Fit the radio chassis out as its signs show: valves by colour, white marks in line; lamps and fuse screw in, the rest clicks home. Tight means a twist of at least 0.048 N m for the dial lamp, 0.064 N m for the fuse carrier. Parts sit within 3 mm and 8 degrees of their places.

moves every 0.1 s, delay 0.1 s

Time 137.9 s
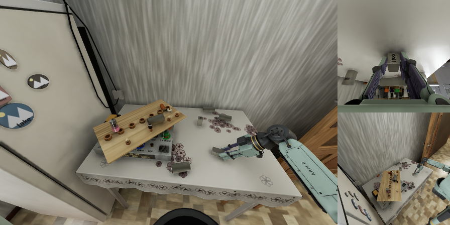C538 R575634335445581522464500407031e595589232 E520538

R500478500
R500474500e501489502
R500472500e500489501
R500471500500500500500e501488502
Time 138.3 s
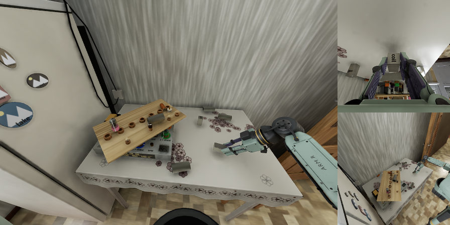C538 R575623335445581522464501407031e595583232 E520538

R500470499
R499473500
R500473500
R500478500
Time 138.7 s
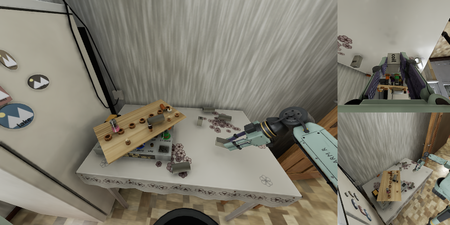C538 R575612334445581522464501407031e595579233 E520538

R501493501500497496500
R502507503499494492500
R503515505499493488500
R504517506500492486500
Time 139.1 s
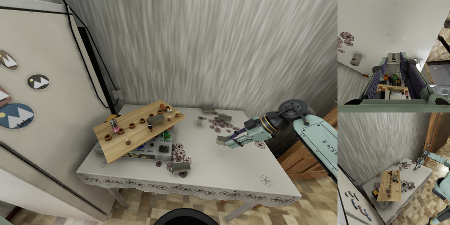C538 R575610335451585518469502405031e595575235 E520538

R505517507500490484500
R506515508500490484500
R506513510501490484500
R507512511501490484500
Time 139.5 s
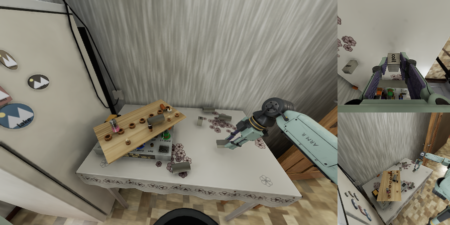C538 R578617338470595512485508401031e595570241 E520538

R508510512501490484500
R508508514502489484500
R507505515502490484500
R507503516502490484500
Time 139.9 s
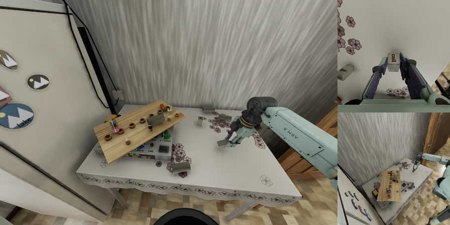C538 R581622344491599511503511401031e595566247 E520538

R506501517503490485500
R506500519503489485500
R505498520503490484500
R504496521504490484500
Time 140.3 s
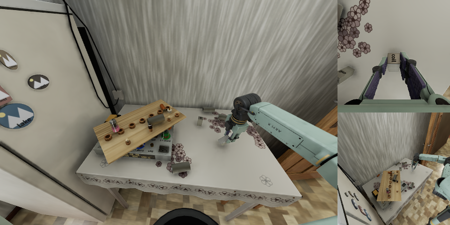C538 R584622352513598514522511403031e593561254 E520538

R502494522505490485500
R501492522505490485500
R500489524505490484500e495493514
R499488524505490485500e495493514
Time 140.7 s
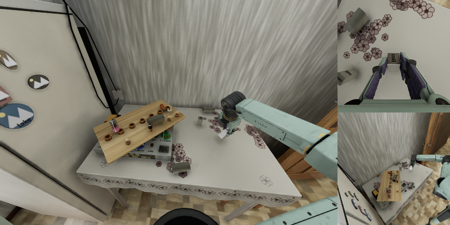C538 R585620361530593523537511408031e591556260 E520538

R496486525506490485500
R494484526506490485500
R492484525506490485500e497503514
R491482525507490485500e499508513
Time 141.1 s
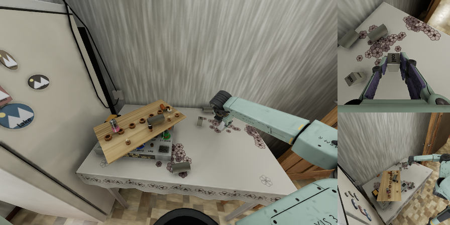C538 R583613373548580537554507416031e589552267 E520538

R489480525507490486500
R487480524507491487500
R486482520507492488500e496502512
R489487515506494491500e501512508
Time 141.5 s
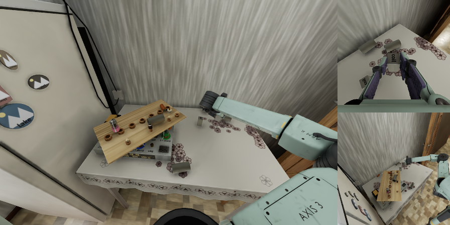C538 R578605384557564552566502425031e587553273 E520538

R494501509503496495500e502515507
R499516503
R500524500
R500526500
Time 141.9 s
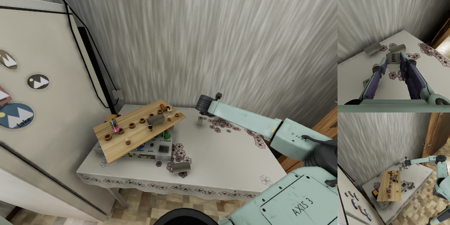C538 R576607387558558557570500428031e587558276 E520538

R500527500e499504505
R500526500e499504505
R500524500e500509505
R500521500e502511502
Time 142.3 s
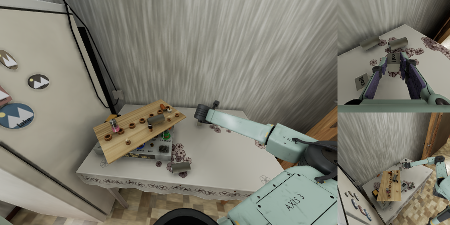C538 R576618387558558557570500428031e588561278 E520538

R500513499e501506501
R500506499
R500502500
hold
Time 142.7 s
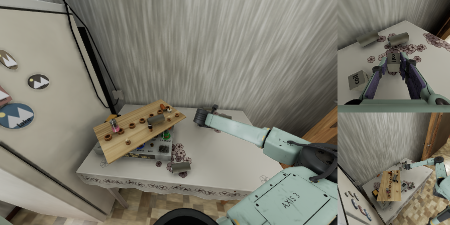C538 R576623387558559557570500428031e588565279 E520538

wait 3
R499501501
R498502503
R499503503
R499504501
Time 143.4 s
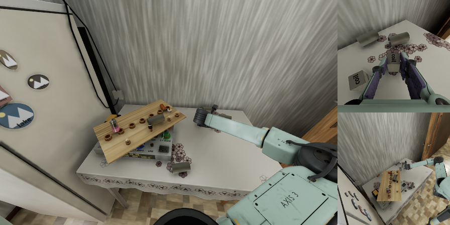C538 R576624388558559557570500428031e588565280 E520538

R500505500
R500505500
R500504500
R500503499
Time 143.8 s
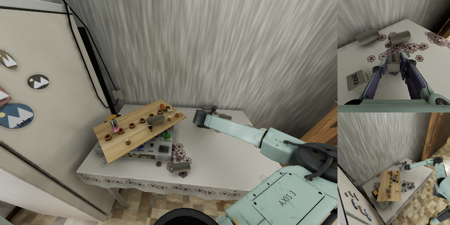C538 R575626388558559557570500428031e588566280 E520538

hold
R500501500
hold
hold
R500501500500500500512
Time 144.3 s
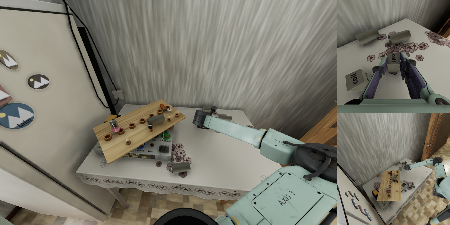C538 R575626388558559557570500428031e588567280 E520538

R500500500
hold
hold
hold
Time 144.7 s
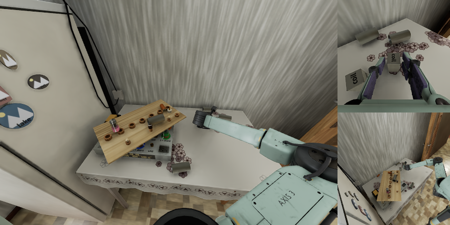C538 R575626388558559557570500428043e588567280 E520538

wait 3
R500497500
R500491500
R500485500
R500480500
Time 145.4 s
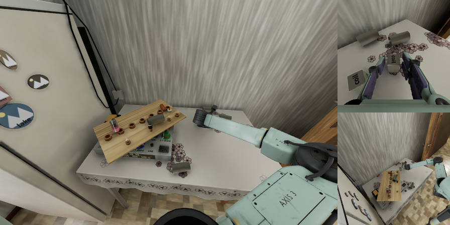C538 R575624388558559557570500428043e588566280 E520538

R500479500
R500479500
R500481499499499501503
R499484498499496501500
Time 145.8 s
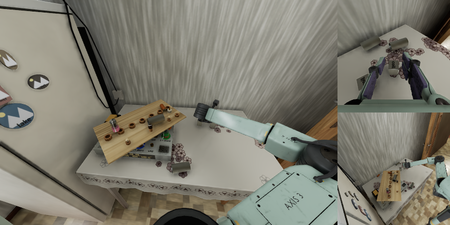C538 R575615388558559557570500429043e587561278 E520538

R498485497499492502500e503488483
R497482496498489502500
R495478494497487502500
R491477493495484503500
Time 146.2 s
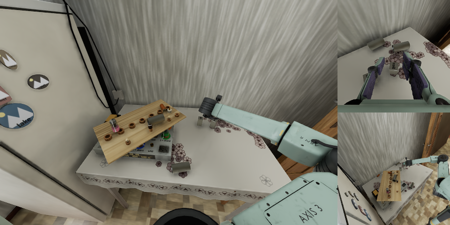C538 R574607386549562562578500438046e588556272 E520538

R488476493495482504500
R486478493495482503500e505502480
R483479492494482502500e506509485
R481481492494483502500e504506489
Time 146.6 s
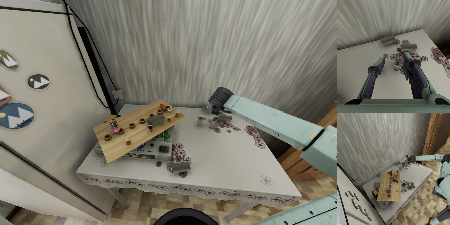C538 R569597383529569567592500460046e590553261 E520538

R478482492494482502500e501499492
R477485493494483502500e500498496
R474486493494482501500
R473488492494482500500
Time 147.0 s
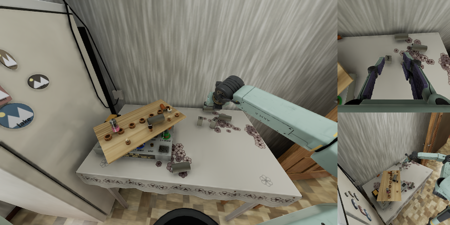C538 R559590379510575565599500485046e591554258 E520538

R471488492493482500500
R469489493493482500500
R467491493494482500500
R466493493494482499500
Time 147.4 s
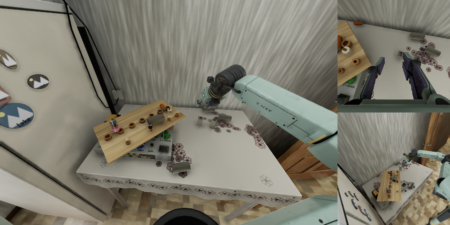C538 R546584376493581558599500513046e590553261 E520538

R466493493494482498500
R465494493494483498500
R464495493494483498500
R463496493494482498500
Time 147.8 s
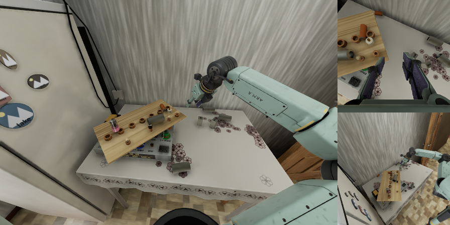C538 R531582373481586547592499538046e588552268 E520538

R464497494495483497500
R463498494495482496500
R462499494495482496500
R464499495495483496500
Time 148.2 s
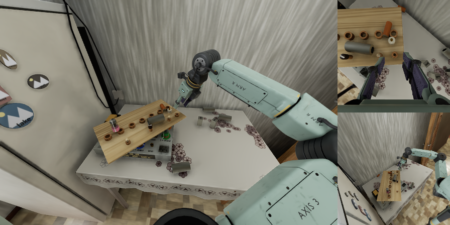C538 R514580370475591534579499562046e583550279 E520538

R464500495495483496500
R464500495496482496500
R465501495496483495500
R466502495496483495500
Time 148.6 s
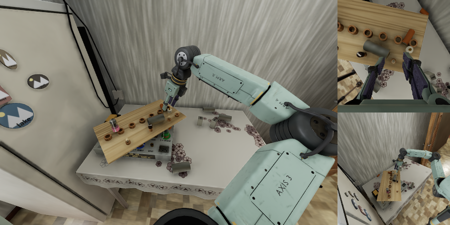C538 R499580368473594520559499580046e576548292 E520538

R467502496497483495500
R469503497498482495500
R470503497498482494500
R472503497498483494500
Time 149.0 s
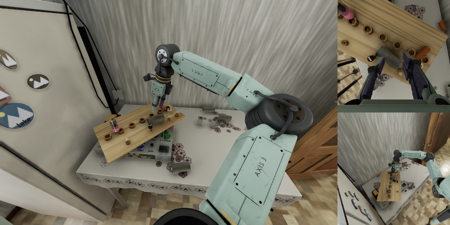C538 R485581367477597509536499593046e566547303 E520538

R473504497499483494500
R476505497499483494500
R478504498499482494500
R481505499500483494500
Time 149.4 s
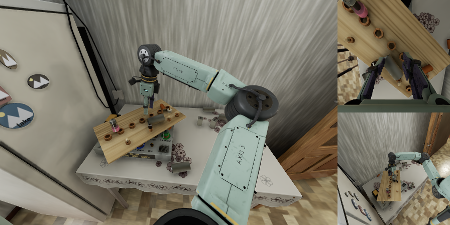C538 R473583366485599502510500599046e554546312 E520538

R484505499500483494500
R487505499501483494500
R490506499501484495500
R493505499501486496500
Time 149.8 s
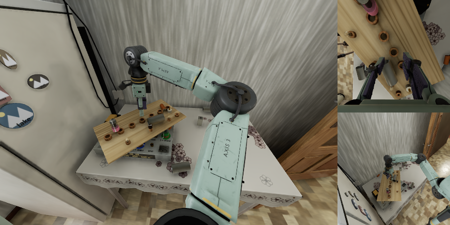C538 R466585365494600500484499599046e545546318 E520538

R496504500501489496500
R499503500501492497500
R500502500501494498500
R500501500
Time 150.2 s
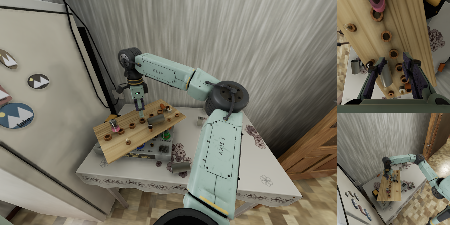C538 R465587365499600500469499595046e541546320 E520538

hold
R500500500500500500500
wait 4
R500507500499499500497
R500514500499499500497
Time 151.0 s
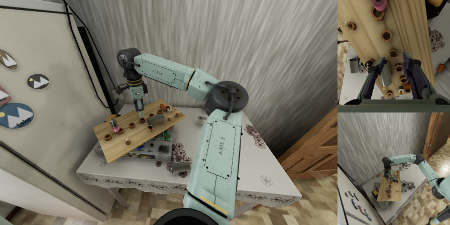C538 R465587365500600501468499595046e541546320 E520538

R500519500500499500497
R500520500500500500500
R500520500
R500519500
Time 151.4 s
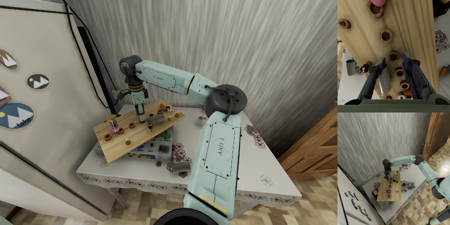C538 R465594365500600500466500594043e542549321 E520538

R500514500
R500507500
R500503500
R500501500
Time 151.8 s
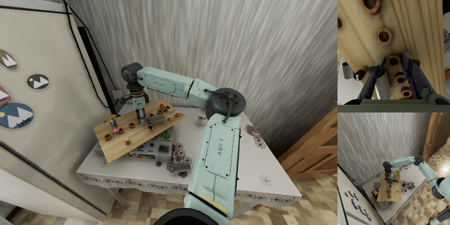C538 R465601365500600500467500594043e543552322 E520538

R500500500500500500476
hold
hold
hold
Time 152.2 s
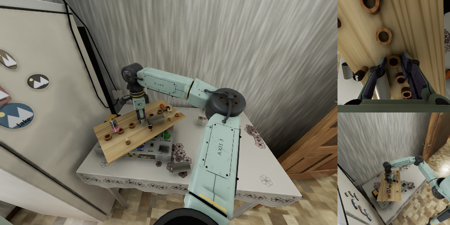C538 R465601365500600500467500594038e543552322 E520538

hold
hold
hold
hold
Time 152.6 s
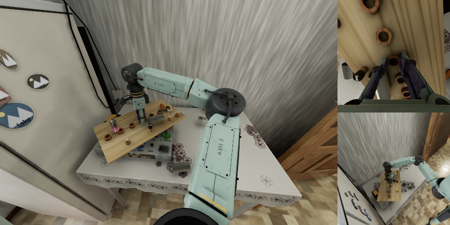C538 R465601365500600500467500594031e543552322 E520538

hold
hold
hold
hold
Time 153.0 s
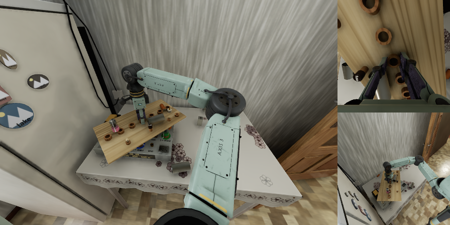C538 R465601365500600500467500594031e543552322 E520538

R500499500
R500497500
R500495500
R500493499
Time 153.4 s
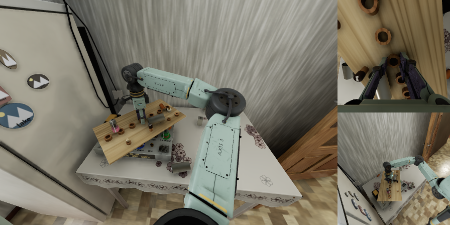C538 R465601365500600500467500594030e543552322 E520538

R500490499
R500490500
R500491500
R500491500
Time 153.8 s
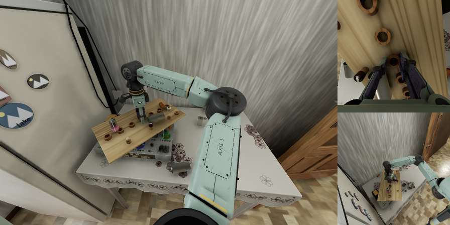C538 R465598365500600500467500594030e543551322 E520538

R500492500
hold
hold
hold
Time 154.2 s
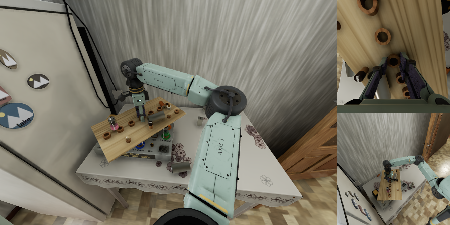C538 R465596365500600500467500594030e543550321 E520538

hold
hold
hold
R501497499
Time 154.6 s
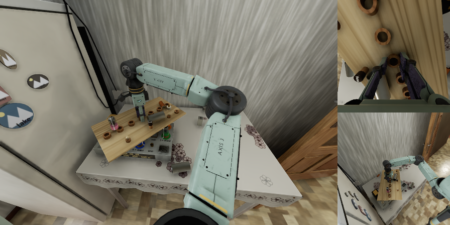C538 R465596365500600500467500594030e543550321 E520538

R503495499
R506495499
R508495498
R511495498
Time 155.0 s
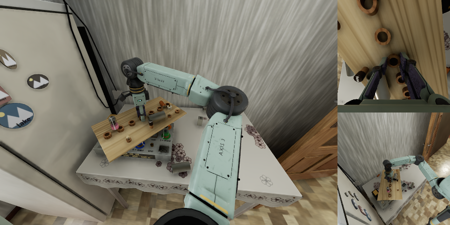C538 R466596365500600500467500594030e544550321 E520538

R513495497
R515496497500501500500
R518496497500502500500
R520495496500503499500
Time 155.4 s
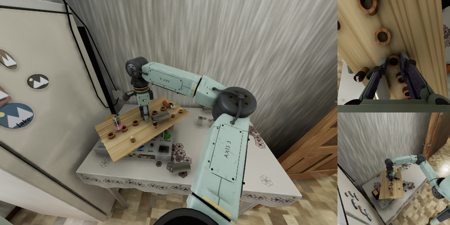C538 R472595364500600500467500594030e548550318 E520538

R522495495500503499500
R524496495500503500500
R526496495499504500500
R529496495499505500500
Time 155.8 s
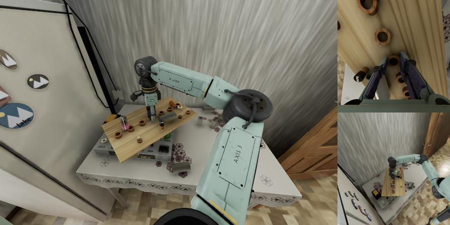C538 R481594362500600500471500596030e556550313 E520538

R531496495500506499500
R533496494500508499500
R534496494500509500500
R534496493500509500500
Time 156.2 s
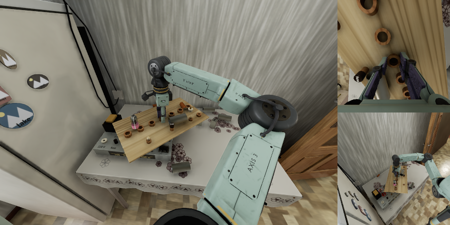C538 R493593360500600500479500598030e565550306 E520538

R534496494500509500500
R533496494500509499500
R534497494500510499500
R534497493500511500500
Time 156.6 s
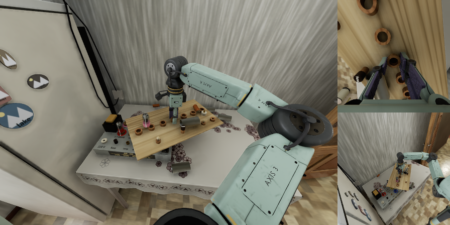C538 R509593357500600500495500600030e574550296 E520538

R534497493500510500500
R535497493500510499500
R535497494500510499500
R535497494499510500500
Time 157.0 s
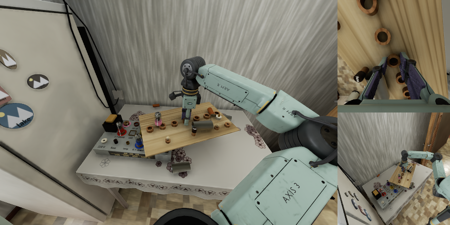C538 R524593354500600500511500599030e580551286 E520538

R534498494499510500500
R534498494500509500500
R534498493500509499500
R534498493500508499500
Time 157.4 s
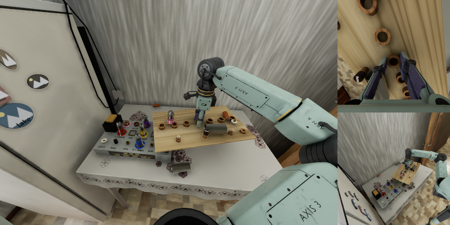C538 R539593351500600500525500597030e585552276 E520538

R535499494500508499500
R534499494500507500500
R533499494500505500500
R533500494500504499500
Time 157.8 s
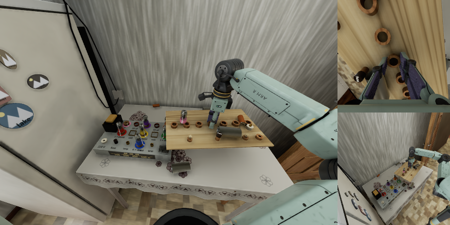C538 R554593348500600500536500593030e589554268 E520538

R534501493500504499500
R533502493500503500500
R533504494e503499484
R532508494e501493483
